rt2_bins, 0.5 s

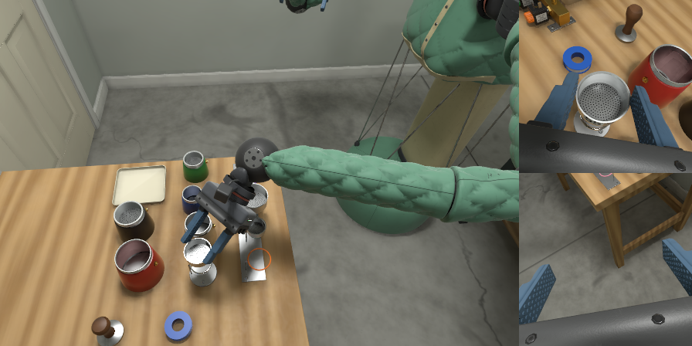R 592 -5 278, 37 69 -61, 89 -45 3, 110. L 951 635 128, 65 50 -57, 61 -79 0, 54. Camera 903 950 757, -13 -60 -79, -98 18 3

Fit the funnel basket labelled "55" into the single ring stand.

0 128 128 128 128 128 128 0 129 128 117 128 128 128 139
